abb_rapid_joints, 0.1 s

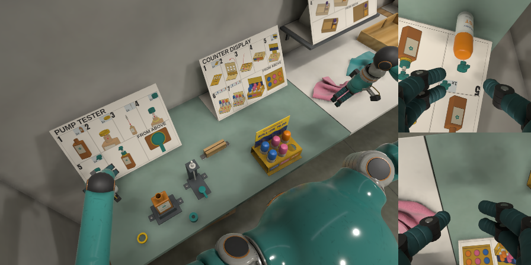R joints 138 130 -82 125 110 -99 -61, 341 -438 193, 23 2 -97, 3 100 3, 32, tips 0 -25 145, 12 24 147, -12 24 146. L joints 93 115 -60 111 85 -59 -46, 545 486 160, 60 14 -78, -25 97 -2, 42, tips 0 30 145, 12 -29 147, -12 -29 146. Torso joints 378. Base. Camera 30 317 945, 52 -23 -82, -50 -86 -7
T_ROB_R: MoveAbsJ [137.9,130.5,-81.6,125.3,110.1,-99.3,-61.4], vmax, fine, tool0;
T_ROB_R: g_MoveTo 32.1;
T_ROB_R: Set_thumb [0.0,-25.4,145.4];
T_ROB_R: Set_index [11.5,23.8,146.6];
T_ROB_R: Set_middle [-11.5,23.8,146.4];
T_ROB_L: MoveAbsJ [92.7,115.1,-60.2,111.1,84.7,-59.2,-45.6], vmax, fine, tool0;
T_ROB_L: g_MoveTo 42.5;
T_ROB_L: Set_thumb [0.0,30.3,145.2];
T_ROB_L: Set_index [11.5,-29.3,146.5];
T_ROB_L: Set_middle [-11.5,-29.3,146.4];
Set_torso [377.5];
Set_base [0.0,0.0,0.0];

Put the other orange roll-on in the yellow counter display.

T_ROB_R: g_MoveTo 32.0;
T_ROB_R: Set_thumb [0.0,-24.8,145.4];
T_ROB_R: Set_index [11.5,23.9,146.6];
T_ROB_R: Set_middle [-11.5,23.6,146.3];
T_ROB_L: MoveAbsJ [95.7,104.0,-56.5,96.7,90.8,-77.5,-52.4], vmax, fine, tool0;
T_ROB_L: g_MoveTo 42.6;
T_ROB_L: Set_thumb [0.0,30.4,145.2];
T_ROB_L: Set_index [11.5,-29.4,146.5];
T_ROB_L: Set_middle [-11.5,-29.0,146.3];
Set_base [-0.1,0.0,0.0];
